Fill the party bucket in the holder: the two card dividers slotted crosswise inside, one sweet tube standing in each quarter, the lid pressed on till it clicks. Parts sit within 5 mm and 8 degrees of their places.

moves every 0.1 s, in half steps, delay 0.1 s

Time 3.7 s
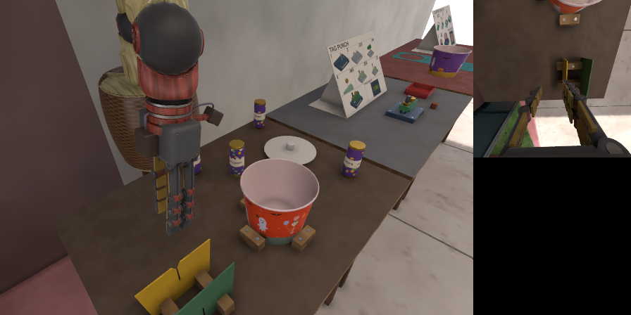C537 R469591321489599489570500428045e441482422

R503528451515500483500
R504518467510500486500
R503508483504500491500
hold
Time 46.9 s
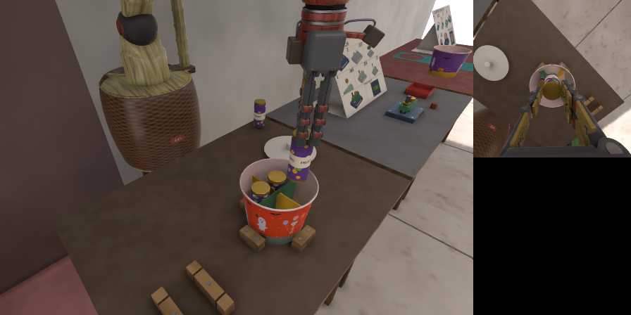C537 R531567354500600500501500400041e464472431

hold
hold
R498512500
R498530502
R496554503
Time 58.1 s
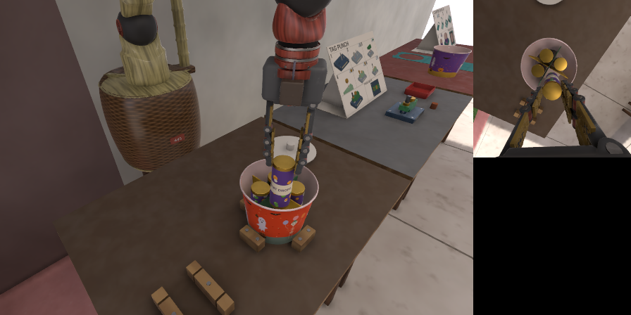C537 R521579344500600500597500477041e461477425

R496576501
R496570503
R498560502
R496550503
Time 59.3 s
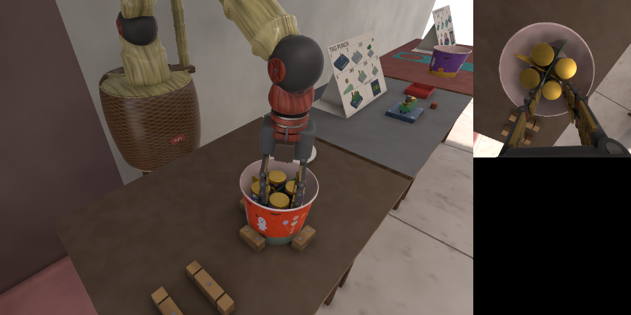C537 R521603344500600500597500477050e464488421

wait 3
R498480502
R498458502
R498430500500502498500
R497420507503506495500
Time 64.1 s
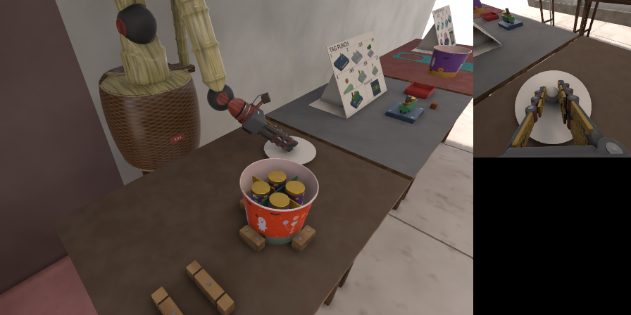C537 R542625432581559501501500400026e451490459

hold
hold
R496480501
R496460499
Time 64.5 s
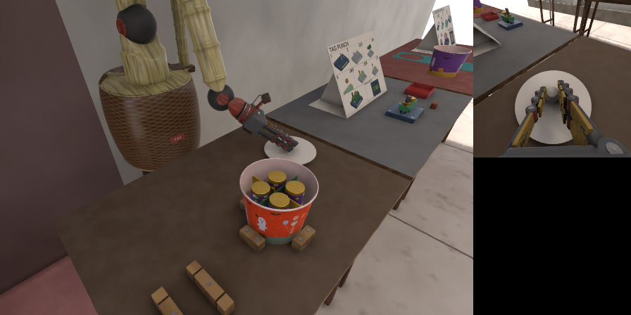C537 R542625432581559501501500400026e452489459

R495432485
R490416469
R485406450
R482408436
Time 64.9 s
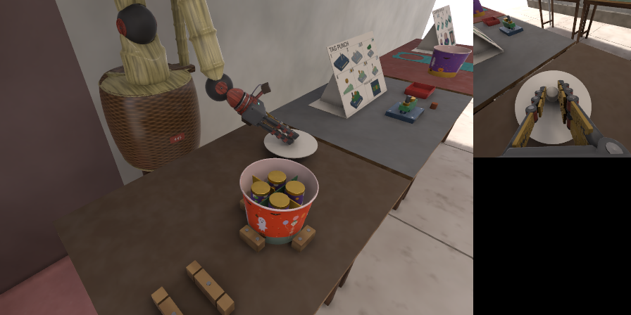C537 R541614429581559500500500400026e448481461

R480410428500498498500
R480412426
R477418423
R476428415
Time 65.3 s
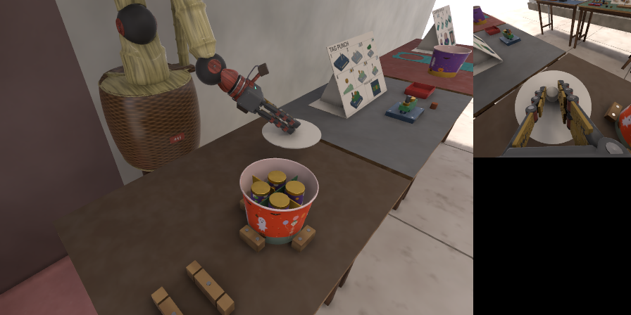C537 R537597416581559501501500400026e441470459

R472448404
R470466396
R470482394
R469488398
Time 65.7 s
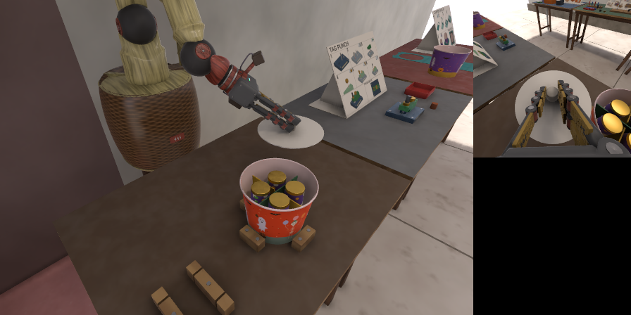C537 R532586397581559501502500400026e438465452

R472492414
R477492431
R485494452
R490494469
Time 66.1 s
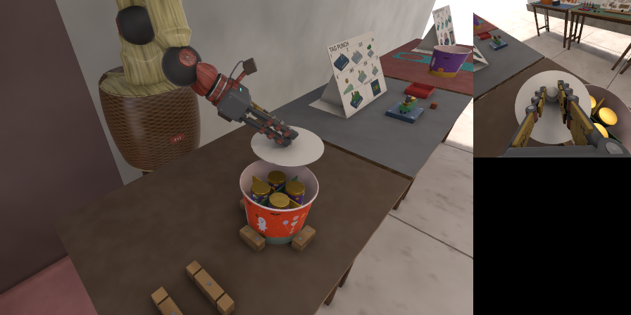C537 R527585379581559502502500400026e438468442

R493496487
R497496496
hold
hold
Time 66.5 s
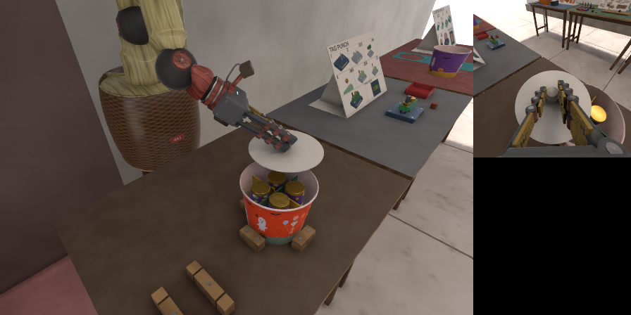C537 R525585375581559501501500400026e437468439

hold
hold
hold
R498498502
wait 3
R493498483
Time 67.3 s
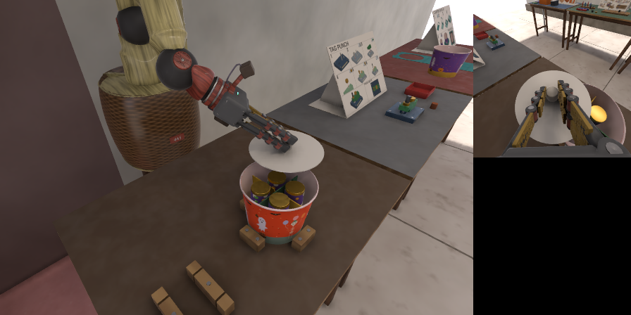C537 R526585375581559501501500400026e437469439

R487498464
R478500439
R474502426
R472506426
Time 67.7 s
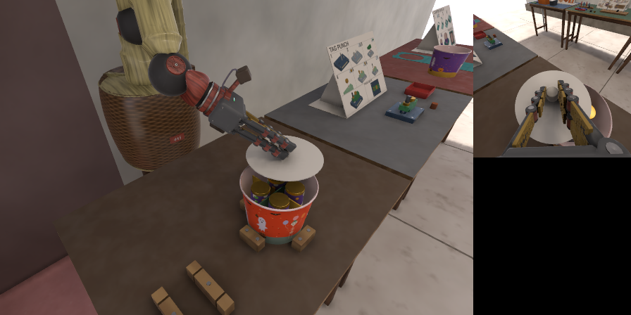C537 R523585366581559501502500400026e437470435

R476508437
R485514462
R493516483
hold
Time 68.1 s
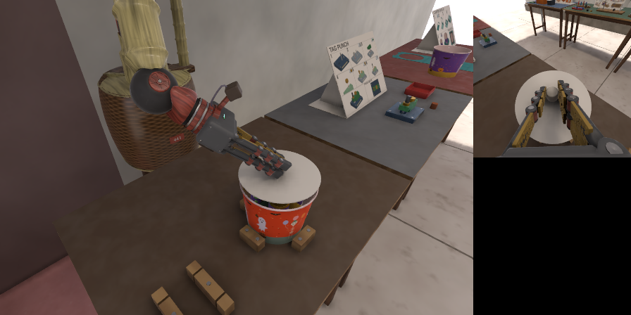C537 R519588355581559502502500400026e436475426

hold
R500496502
hold
hold
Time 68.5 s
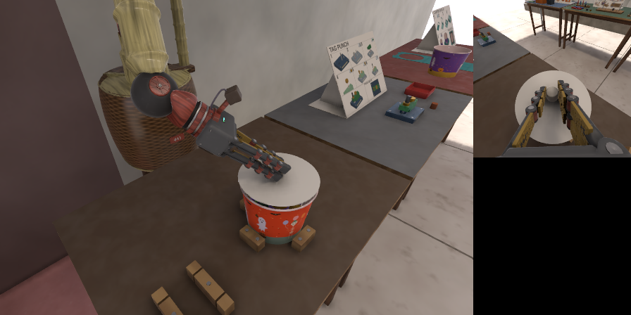C537 R519590354581559501501500400026e436477425

R498500502
R498502502
R498506502
R498508502
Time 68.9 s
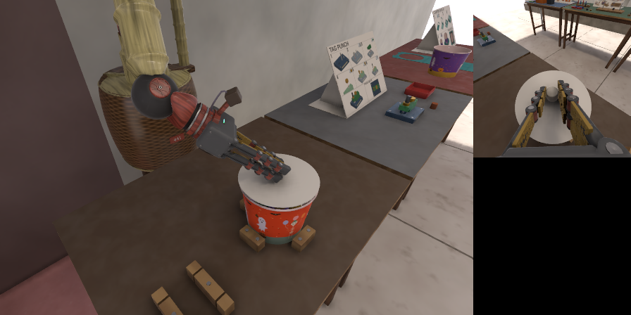C537 R519590354581559501501500400026e436477425

R498508502
R498508502
R499508504
R499512504
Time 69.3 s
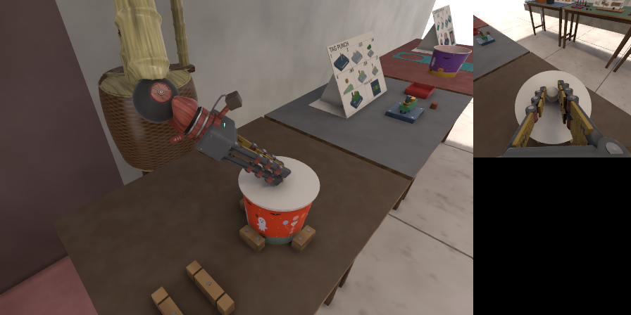C537 R519592354581559501501500400026e437478424

R497516505
R499520504
R499522504
R497526505
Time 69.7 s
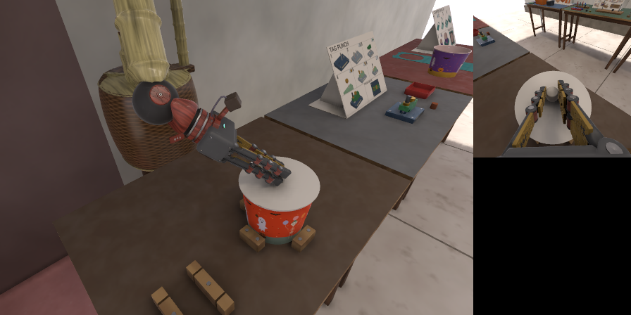C537 R519592354582558501501499400026e437479423

R497528505
R498498502500500502500
hold
hold
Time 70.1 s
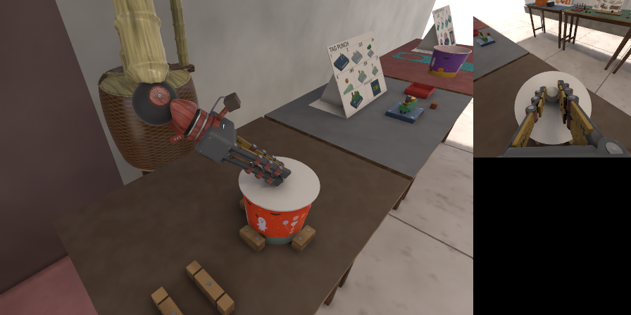C537 R519592354582557501501499400026e437480423

hold
hold
hold
R497496505503500504500
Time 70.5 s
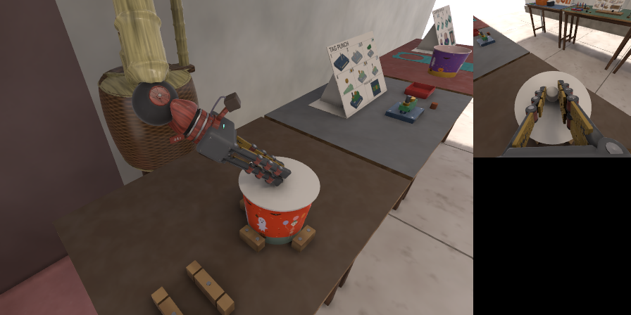C537 R519592354582557501501499400026e437479424

R497494505
R497492505
hold
hold
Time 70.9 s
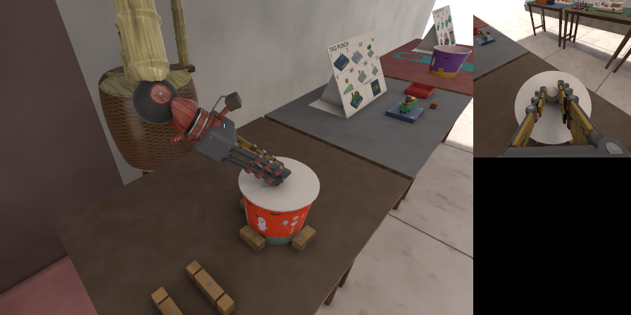C537 R519592354581558501501499400026e437478424

R499494504
R499498504502500502514
hold
hold
hold
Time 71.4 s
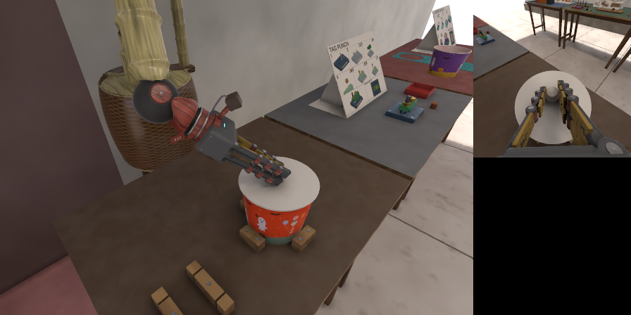C537 R519592354581559501501499400026e437478424

hold
hold
hold
hold
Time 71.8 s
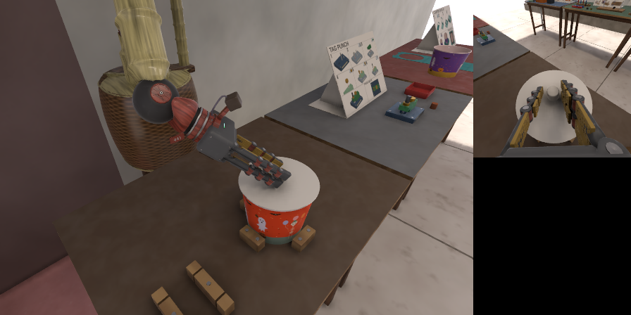C537 R519592354581559501501500400040e437478424

R498494502500500500540
R492482501500500500540
R482464501500500500540
R465440500500500498540
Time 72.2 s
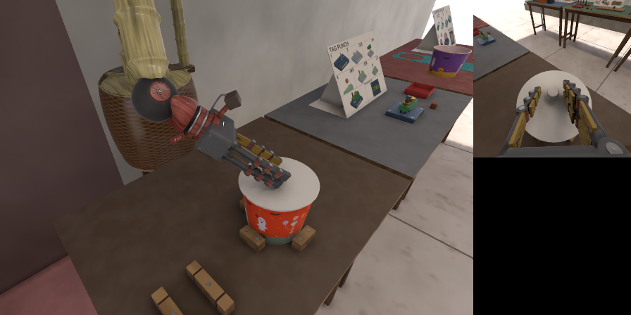C537 R518591354581559501501500400054e436478424

R449426501
R437422502500500500500
R431426501
R435438500
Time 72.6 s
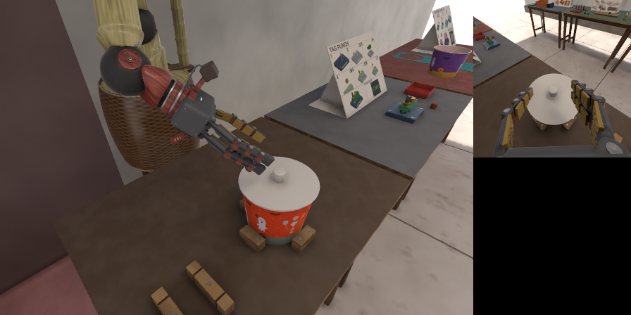C537 R508577354581559501501500400089e430469430

R445452500
R464466501
R478476502
R488488502
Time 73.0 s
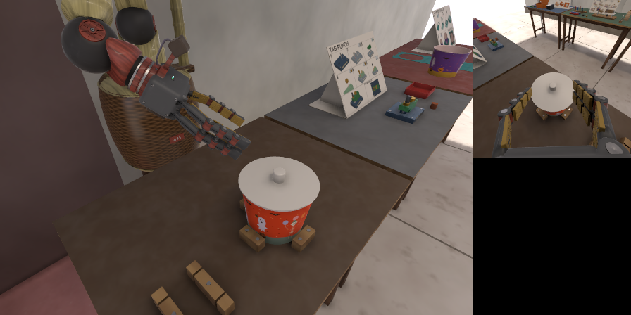C537 R498568354581559501501500400090e424464434

hold
hold
hold
hold
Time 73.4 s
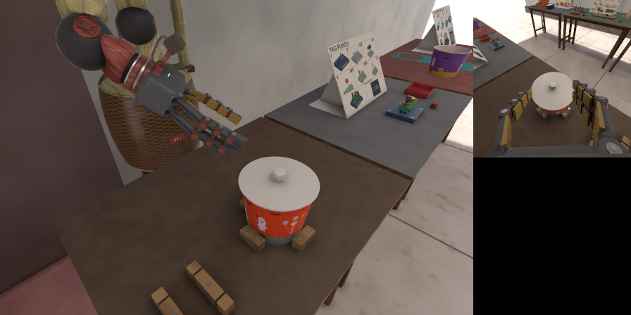C537 R497568354581559501501500400090e424463435

hold
R501496504
hold
R501496504
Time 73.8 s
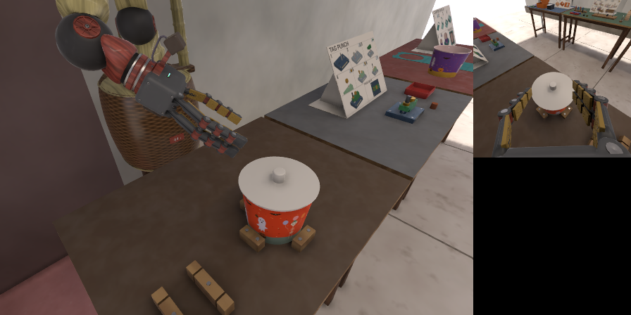C537 R497568354581559501501500400090e424463435

hold
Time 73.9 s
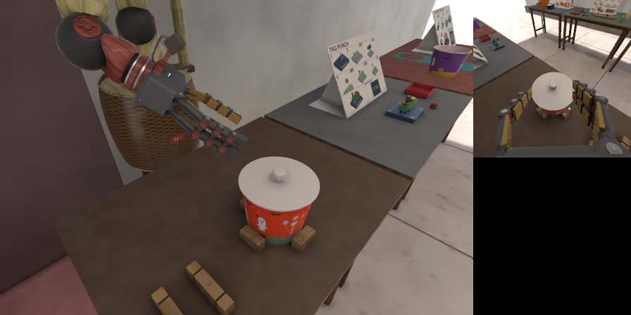C537 R497567354581559501501500400090e424463435

hold
hold
hold
hold
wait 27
done
